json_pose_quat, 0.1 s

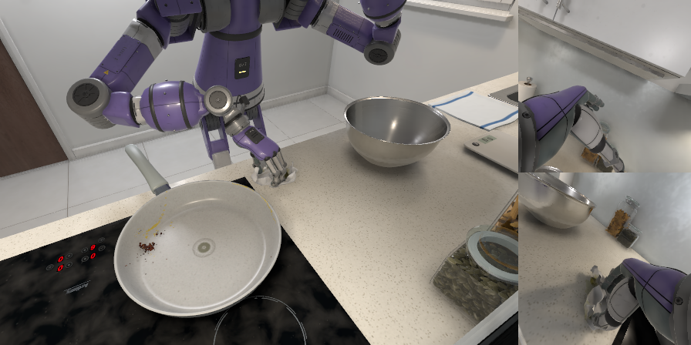R 398 -94 14, 8 12 -99, 90 42 12, 48, tips 15 14 124, 21 76 125, 4 77 126, -12 79 122. L 481 191 430, 65 -64 -40, -75 -61 -25, 96, tips 15 12 123, 21 -106 124, 4 -106 125, -13 -107 122. Camera 901 -370 486, -70 34 -63, 46 89 -3
{"right": {"position": [0.398, -0.094, 0.014], "rotation": [0.003, 0.536, 0.841, 0.070], "gripper": 0.048, "thumb": [0.015, 0.014, 0.124], "index": [0.021, 0.076, 0.125], "middle": [0.004, 0.077, 0.126], "ring": [-0.012, 0.079, 0.122]}, "left": {"position": [0.481, 0.191, 0.430], "rotation": [0.136, 0.721, -0.421, 0.533], "gripper": 0.096, "thumb": [0.015, 0.012, 0.123], "index": [0.021, -0.106, 0.124], "middle": [0.004, -0.106, 0.125], "ring": [-0.013, -0.107, 0.122]}}

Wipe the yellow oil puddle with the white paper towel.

{"right": {"rotation": [0.003, 0.536, 0.841, 0.071], "gripper": 0.028, "thumb": [0.015, 0.024, 0.124], "index": [0.021, 0.065, 0.125], "middle": [0.004, 0.064, 0.126], "ring": [-0.012, 0.066, 0.122]}, "left": {"position": [0.481, 0.192, 0.430]}}
